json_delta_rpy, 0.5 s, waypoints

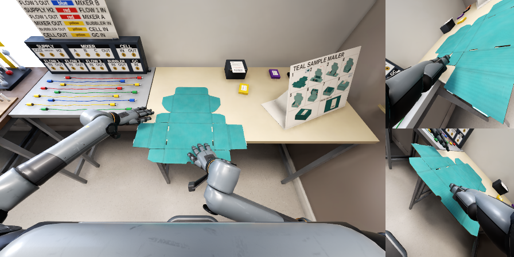R 334 -43 889, -6 -2 -100, 97 25 -6, 28, tips 58 103 74, 33 143 96, 6 152 102, -22 144 97. L 560 270 866, 10 -9 -99, -80 58 -14, 27, tips 58 -103 74, 33 -143 97, 6 -150 105, -22 -144 97. Base. Head 0 55. Camera 122 0 1482, 57 0 -82, 0 -100 0

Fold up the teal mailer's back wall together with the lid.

{"right": {"position": {"x": -22.0, "y": 36.0, "z": -32.0}, "rotation": {"roll": 0.1, "pitch": 0.1, "yaw": 0.5}, "thumb": {"thumb_x": 0.7, "thumb_y": 0.5, "thumb_z": 0.1}, "index": {"index_x": 0.1, "index_y": 0.0, "index_z": 0.1}, "middle": {"middle_x": 0.0, "middle_y": 0.8, "middle_z": -0.8}, "ring": {"ring_x": -0.3, "ring_y": -0.4, "ring_z": 0.1}}, "left": {"position": {"x": 80.0, "y": 30.0, "z": -30.0}, "rotation": {"roll": -1.9, "pitch": -8.4, "yaw": -15.4}, "grip": 0.29, "index": {"index_x": 0.1, "index_y": -0.3, "index_z": -0.1}, "middle": {"middle_x": 0.0, "middle_y": -4.8, "middle_z": -5.9}, "ring": {"ring_x": 0.1, "ring_y": 0.0, "ring_z": 0.0}}, "head": {"pan": 0.1, "tilt": 0.0}}
